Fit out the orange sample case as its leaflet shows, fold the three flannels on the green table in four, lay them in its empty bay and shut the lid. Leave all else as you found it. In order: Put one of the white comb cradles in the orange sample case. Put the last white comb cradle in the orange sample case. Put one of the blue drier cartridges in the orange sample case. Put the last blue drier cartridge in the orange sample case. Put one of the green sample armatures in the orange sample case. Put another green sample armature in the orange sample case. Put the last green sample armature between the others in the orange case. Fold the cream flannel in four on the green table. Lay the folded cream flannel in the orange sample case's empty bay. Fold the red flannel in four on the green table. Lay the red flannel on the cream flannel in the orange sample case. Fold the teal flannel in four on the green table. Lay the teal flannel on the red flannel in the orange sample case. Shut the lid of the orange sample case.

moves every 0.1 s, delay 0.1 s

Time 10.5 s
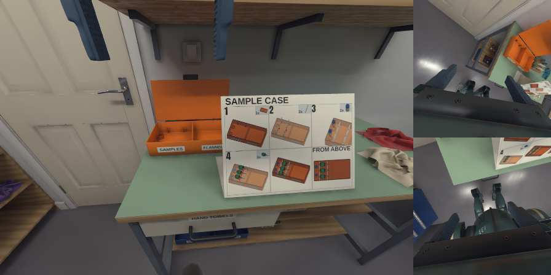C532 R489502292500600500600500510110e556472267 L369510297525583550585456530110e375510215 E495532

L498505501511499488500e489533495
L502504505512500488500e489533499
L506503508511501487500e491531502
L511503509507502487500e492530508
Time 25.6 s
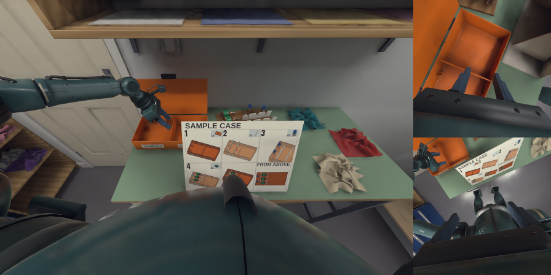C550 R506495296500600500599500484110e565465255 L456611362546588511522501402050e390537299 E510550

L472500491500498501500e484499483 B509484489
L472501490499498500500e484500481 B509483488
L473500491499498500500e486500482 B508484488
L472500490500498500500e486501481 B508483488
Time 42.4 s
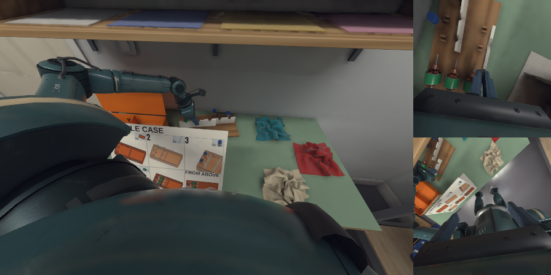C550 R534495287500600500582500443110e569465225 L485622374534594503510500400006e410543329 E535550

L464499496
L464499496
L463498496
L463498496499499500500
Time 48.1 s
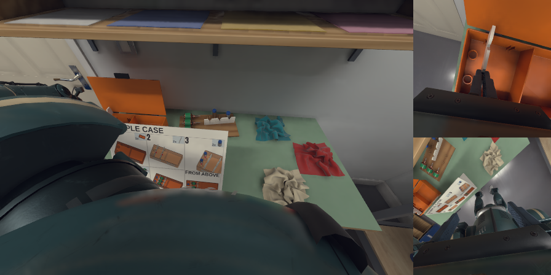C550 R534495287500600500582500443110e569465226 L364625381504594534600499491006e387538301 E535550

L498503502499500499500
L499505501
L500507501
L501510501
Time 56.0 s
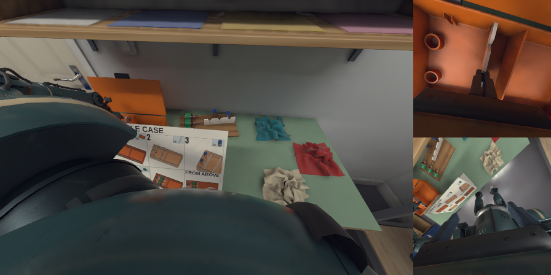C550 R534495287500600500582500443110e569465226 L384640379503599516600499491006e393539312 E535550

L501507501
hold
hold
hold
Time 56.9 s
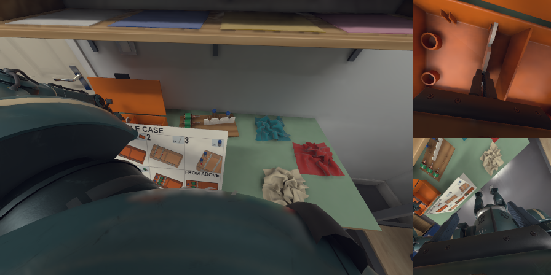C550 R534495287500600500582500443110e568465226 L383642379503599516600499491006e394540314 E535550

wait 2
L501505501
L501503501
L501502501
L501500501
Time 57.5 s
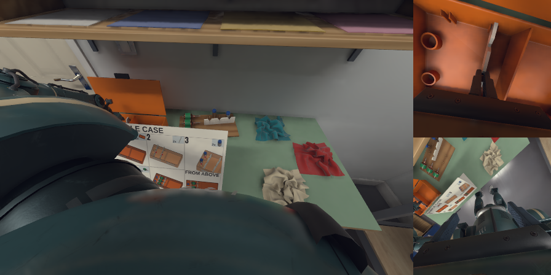C550 R534495287500600500582500443110e569465226 L383642379503599516600499491006e394540313 E535550

L501498501
L501497501
L501497501
hold
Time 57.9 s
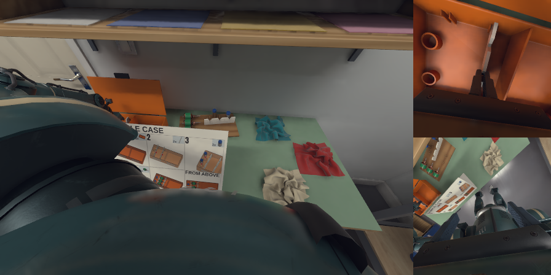C550 R534495287500600500582500443110e569465226 L384641379503599516600499491006e394540313 E535550

hold
hold
L501495501
L501492501
L501495501
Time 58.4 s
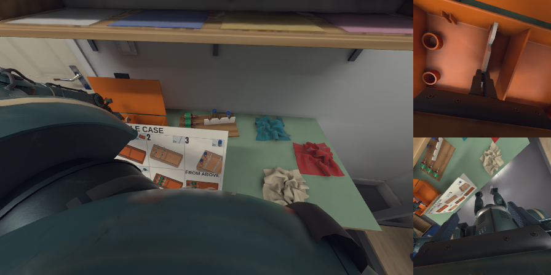C550 R534495287500600500582500443110e569465226 L384640379503599516600499491006e393540312 E535550

L501501501
L501505501
L501506501
L501506501
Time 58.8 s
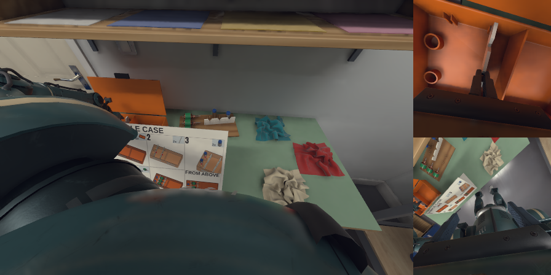C550 R534495287500600500582500443110e569465226 L383640379503599516600499491006e393540312 E535550

L501506501
L501506501
L501507501
L501510501
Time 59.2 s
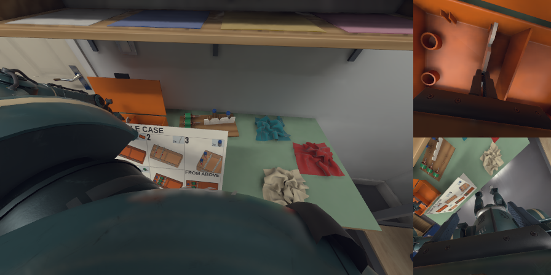C550 R534495287500600500582500443110e568465226 L383642379503599516600499491006e394540314 E535550

L502512501
L502512501500501500500
hold
hold
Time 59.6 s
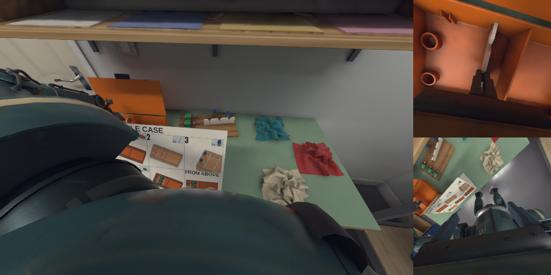C550 R534495287500600501582501443110e568465226 L383642380502599517600499491006e394541315 E535550

L501510500
L501507500
L501505501
L501503501
L501500501
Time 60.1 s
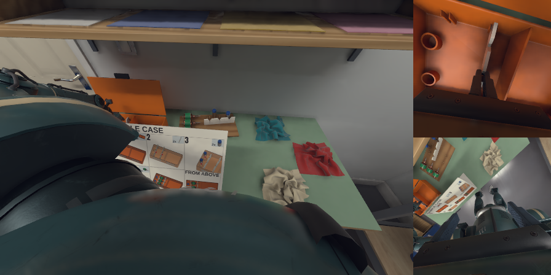C550 R534495287500600500582500443110e569465226 L383642379503599517600499491006e394540313 E535550

L501498500
hold
hold
L501499501
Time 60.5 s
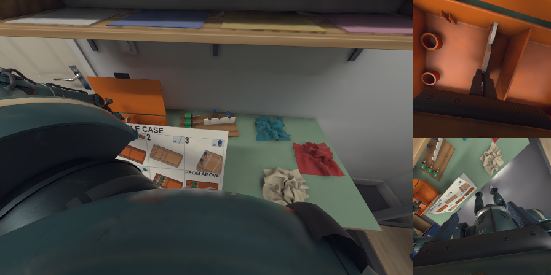C550 R534495287500600500583500443110e569465226 L384641379502599516600499491006e394540313 E535550

hold
L501500501
L501503501
L501505501
L501505501
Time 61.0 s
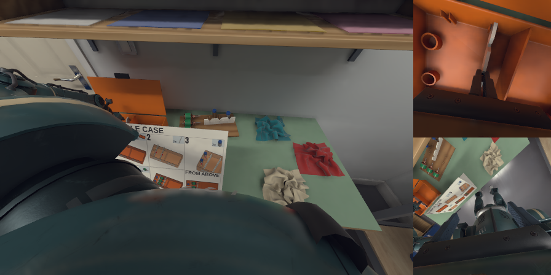C550 R534495287500600500582500443110e569465226 L383642379502599516600499491006e394540313 E535550

hold
hold
L501503500500500500516
L501502500
hold
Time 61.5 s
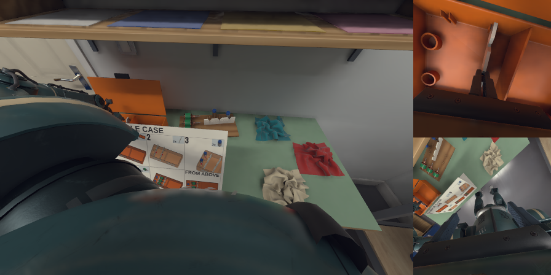C550 R534495287500600500582500443110e569465226 L384642379502599516600499491012e394540313 E535550

hold
hold
hold
hold
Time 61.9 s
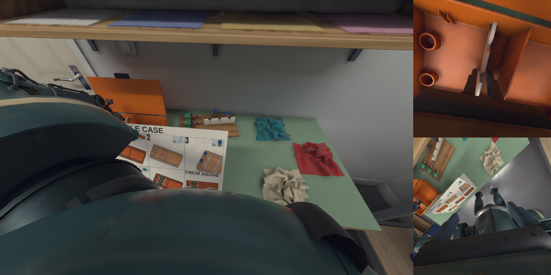C550 R534495287500600500582500443110e569465226 L384642379502599516600499491022e394540313 E535550

hold
L500493500500500500503
L499486500
L499483499
L499483498
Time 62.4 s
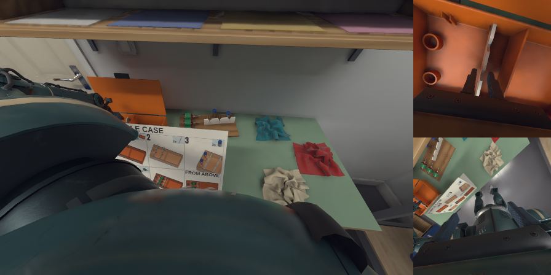C550 R534495287500600500582500443110e569465226 L384639379503599516600499490025e393539312 E535550

L500483499
L501483499500501500503
L508481496503506499500
L515479493506511499500e485494473
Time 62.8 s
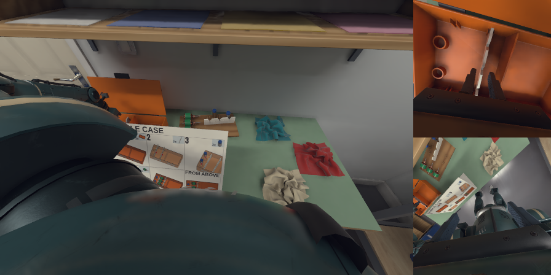C550 R534495287500600500582500443110e569465226 L384631378503599517599499489028e389536305 E535550

L519478491508514499500
L519479491507513499500
L512487494504509500500
hold
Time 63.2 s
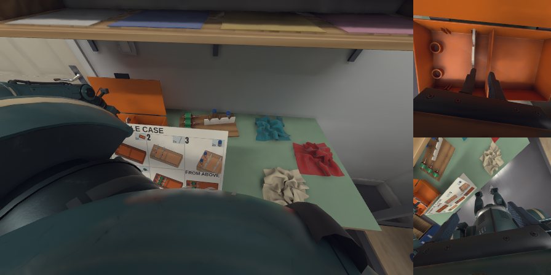C550 R534495287500600500582500443110e569465226 L392623375508596526596500471028e384534294 E535550

hold
hold
hold
hold
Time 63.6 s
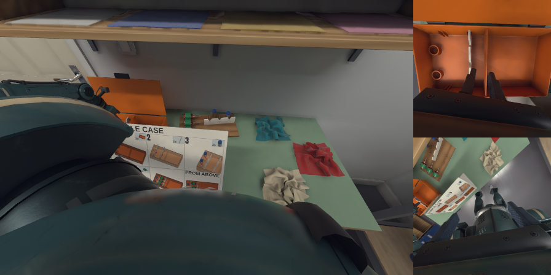C550 R534495287500600500582500443110e569465226 L392622374508596526595500470028e384534294 E535550

L510500500501506499500
L519500499501512499500
L524500499501516499500
L524500499501516499500
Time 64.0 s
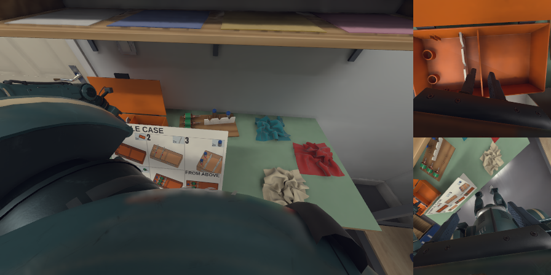C550 R534495287500600500582500443110e569465226 L397622374512596526592500460028e384534294 E535550

L525500499500516499500
L524500499500515499500
L524500499501515499500
L524500499501515499500
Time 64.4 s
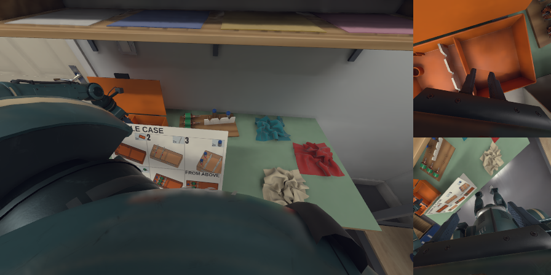C550 R534495287500600500582500443110e569465226 L407622374519595523580499440028e385534296 E535550

L524500498501516499500
L523500499501516499500
L523500498500515499500
L524500498500515499500
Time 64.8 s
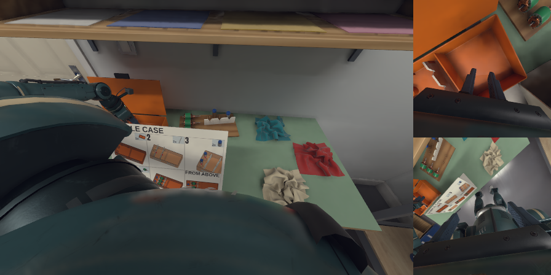C550 R534495287500600500582500443110e569465226 L418622373525595519562499422028e386535299 E535550

L524500498501515499500
L524500499501516499500
L523500499501515499500
L524500499501515499500
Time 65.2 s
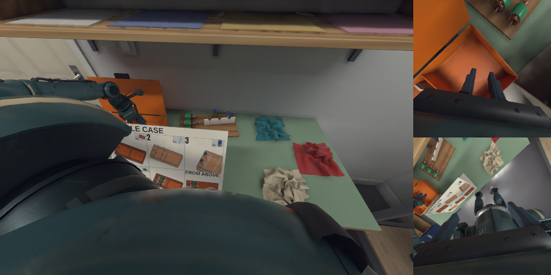C550 R534495287500600500582500443110e569465226 L428622372530594514544500410028e387536302 E535550

L524500498500516499500
L522500498500515499500
L514500499501509500500
hold
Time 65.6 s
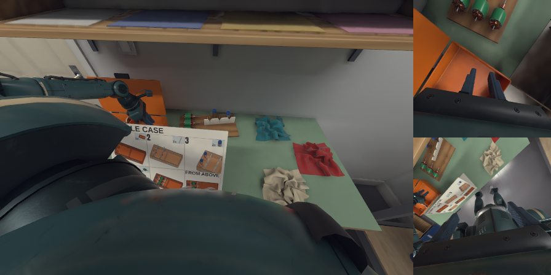C550 R534495287500600500582500443110e569465225 L436622371533594509526500403028e389537306 E535550

L500500500500500500500
hold
hold
L515501503500501500500
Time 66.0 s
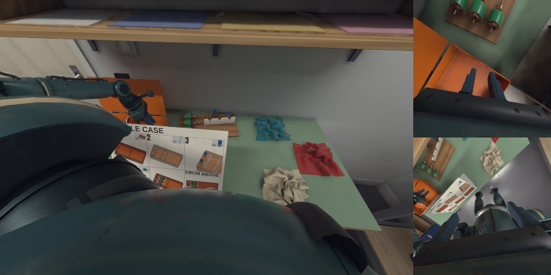C550 R534495287500600500582500443110e569465226 L436622372533594509526500403028e389537306 E535550

L530501505500503500500
L538502506500504500500
L538502506500503500500
L538502507500503500500
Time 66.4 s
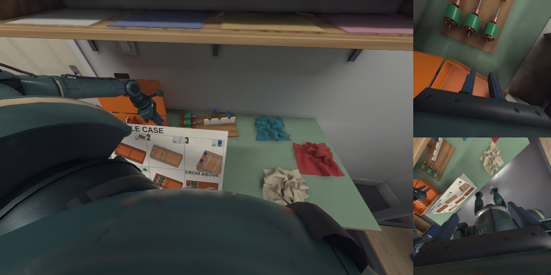C550 R534495287500600500582500443110e569465226 L450623374534594507521500402028e394539313 E535550

L537502506500503500500
L537502506500503500500
L537502506500503500500
L537502506500504500500
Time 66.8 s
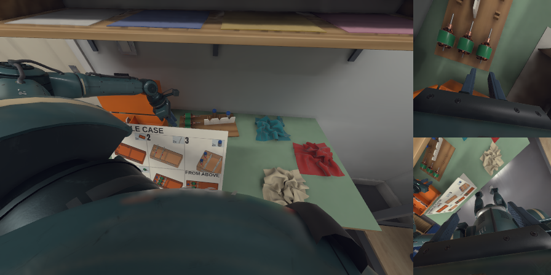C550 R534495287500600500582500443110e569465226 L466624376534594506517500401028e402541322 E535550

L537502506500503500500e523503521
L537502506500503500500e525502521
L534501507500503500500e523500518
L522501504
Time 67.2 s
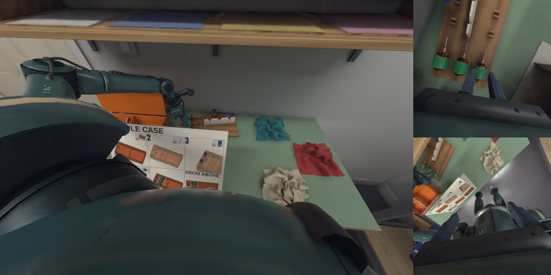C550 R534495287500600500582500443110e569465226 L480624379534594504512500401028e412542331 E535550

L509500502
hold
hold
hold
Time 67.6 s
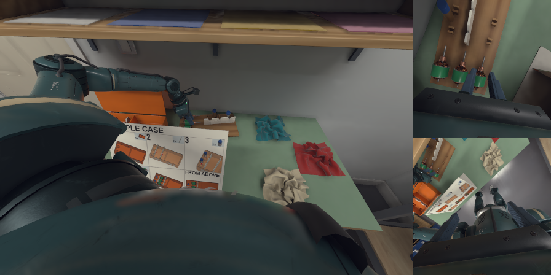C550 R534495287500600500583500443110e569465226 L483624379534594504512500401028e413542332 E535550

Le498503498
Le496508496
L499501499
Le498510497
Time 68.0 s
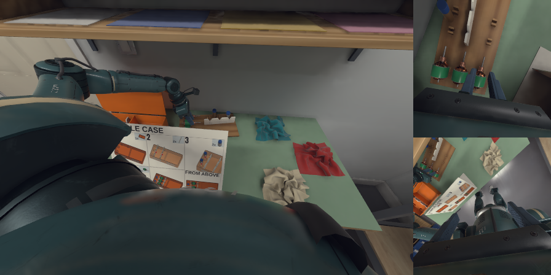C550 R534495287500600500583500444110e569465226 L483624379534594504512500401028e413543331 E535550

hold
Le497507497
hold
hold
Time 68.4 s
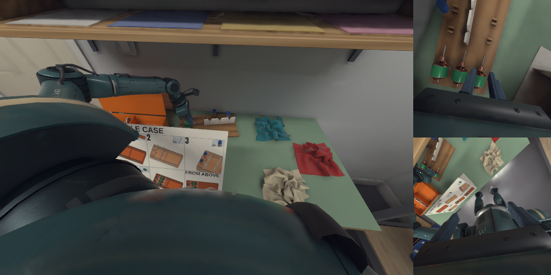C550 R534495287500600500582500443110e569465226 L483624379534594504512500401028e412547330 E535550

hold
hold
hold
L513501507
L525502514
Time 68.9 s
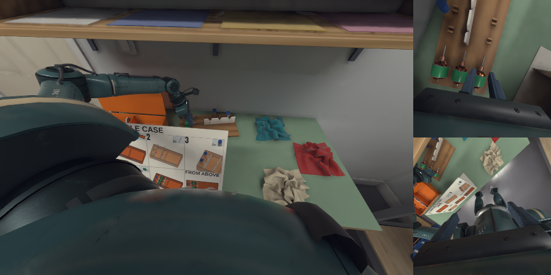C550 R534495287500600500583500443110e569465226 L483624379534594504512500401028e413547331 E535550

L533503517500499499500
L532504516
L532503516
L532503517
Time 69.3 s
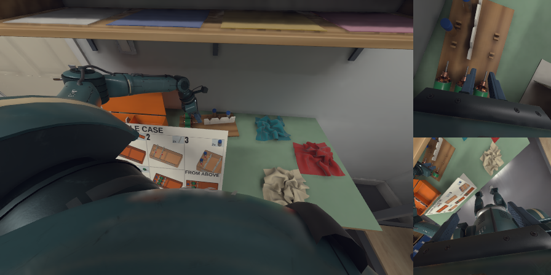C550 R534495287500600500582500443110e569465226 L496626386535594504512499401028e425551337 E535550

L532503517
L531503515500499500500
L525504512
L518505509
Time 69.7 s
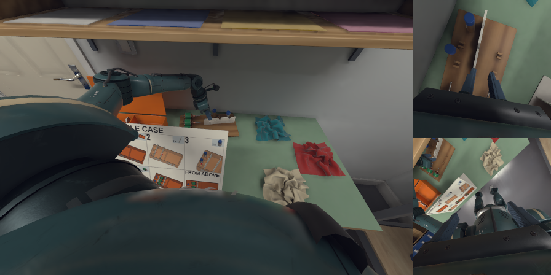C550 R534495287500600500582500443110e568465226 L509627393535594504513499401028e439555341 E535550

L514506508
L514506507
L514506507
L514506507
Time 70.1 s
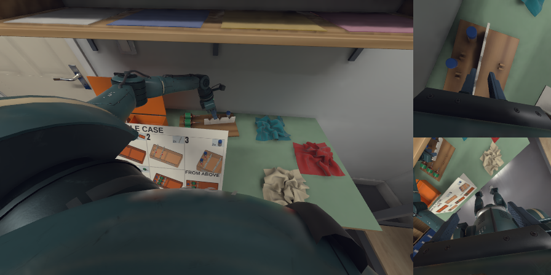C550 R534495287500600500582500443110e569465226 L514629396534594504513500401028e445556342 E535550

L509504504
hold
hold
hold
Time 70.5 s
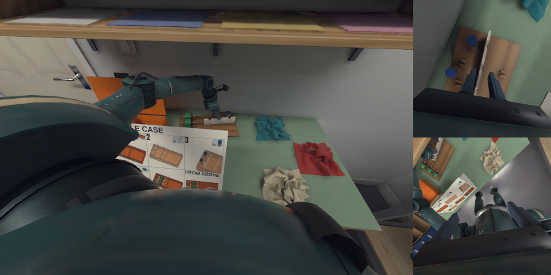C550 R534495287500600500582500443110e568465226 L518630398534594504513500401028e451558342 E535550

L501506501
L502512502500500500497
L503515501
L503515501500500501500
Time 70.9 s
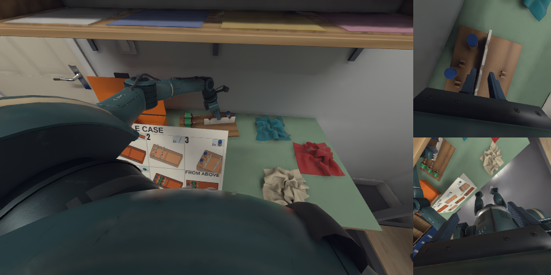C550 R534495287500600500582500443110e569465226 L519633398534594504513500401025e453560342 E535550

L503515501
L503514502
L502509501
hold
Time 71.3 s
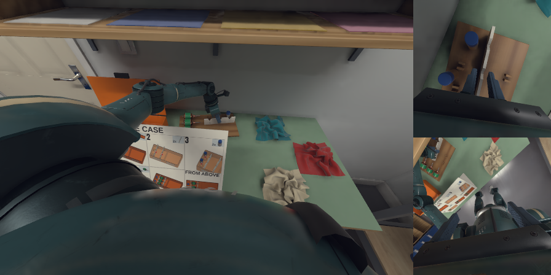C550 R534495287500600500582500443110e568465226 L520639399534594504513500401025e457562341 E535550

hold
hold
L500500500500500500475
hold
hold
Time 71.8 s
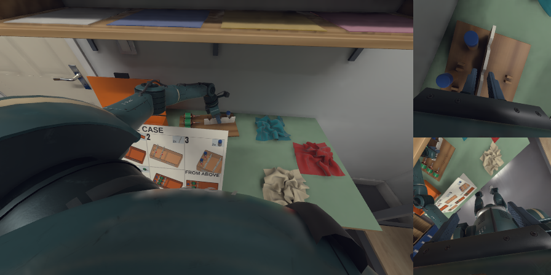C550 R534495287500600500582500443110e569465226 L520639399534594505513500401019e458563341 E535550

hold
hold
hold
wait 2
L500494500
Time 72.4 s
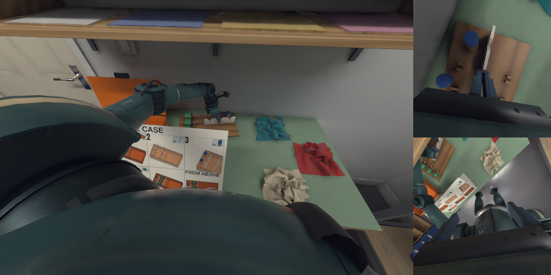C550 R534495287500600500582500443110e569465226 L520639399534594505513500401006e458563341 E535550

L500489500
L500486501
L499486499
L495483494e483487503
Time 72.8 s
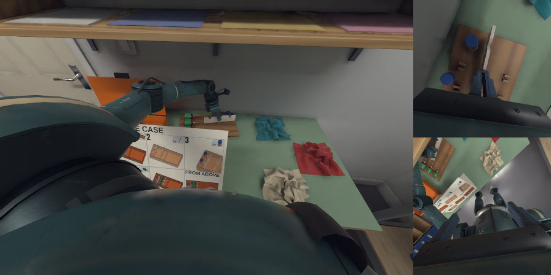C550 R534495287500600500582500443110e569465226 L520635399534594505513500401006e455560342 E535550

L491480487500501500500
L488479483
L489481483500501500500
L493488489
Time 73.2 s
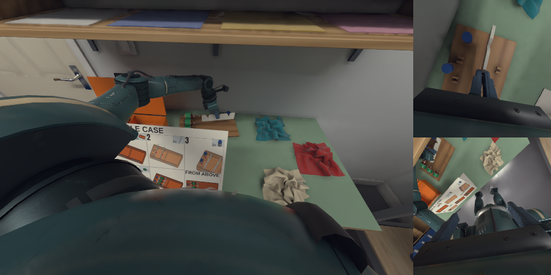C550 R534495287500600500582500443110e569465226 L516627392534594505512500401006e443555342 E535550

L497496496
hold
hold
L490498493
